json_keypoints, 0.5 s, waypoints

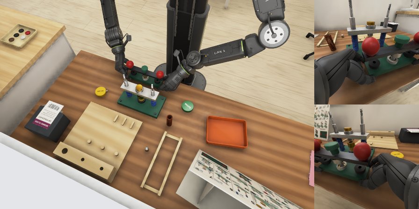R 360 -112 25, 0 68 -74, 100 0 0, 22, tips 12 16 104, 12 64 105, 5 37 53, -8 36 47, -18 35 43. L 360 40 21, 0 -66 -75, -100 0 0, 24, tips 13 -14 105, 13 -65 106, 5 -37 62, -8 -34 55, -18 -33 50. Base. Camera 850 268 798, -43 -22 -87, -41 91 -3
{"right": {"points": [360.2, -193.5, 113.7, 339.4, -112.5, 25.1, 381.3, -112.5, 25.3], "thumb": [11.8, 16.1, 104.1], "index": [12.2, 63.7, 105.4], "middle": [5.4, 37.4, 53.1], "ring": [-8.2, 36.3, 47.0], "little": [-18.3, 35.0, 43.2]}, "left": {"points": [359.4, 120.2, 110.4, 337.7, 40.4, 20.7, 381.4, 40.4, 20.8], "thumb": [12.9, -14.3, 104.7], "index": [12.7, -64.6, 105.8], "middle": [5.1, -36.6, 62.1], "ring": [-8.1, -33.9, 55.3], "little": [-17.9, -32.9, 50.0]}, "base": [0.0, 0.0, 0.000]}

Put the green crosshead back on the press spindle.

{"right": {"points": [360.1, -194.2, 119.6, 347.1, -112.5, 31.6, 373.8, -112.7, 31.6], "thumb": [15.5, 53.1, 88.3], "index": [18.4, 26.2, 89.4], "middle": [5.5, 37.4, 53.1], "ring": [-8.3, 35.6, 46.6], "little": [-18.1, 35.0, 43.3]}, "left": {"points": [359.5, 120.5, 115.5, 345.7, 40.9, 25.8, 372.6, 40.8, 25.8], "thumb": [16.6, -54.2, 88.4], "index": [17.7, -26.3, 89.2], "middle": [5.2, -36.6, 56.9], "ring": [-8.0, -33.9, 51.2], "little": [-17.0, -34.0, 46.5]}, "base": [0.0, 0.2, 0.000]}
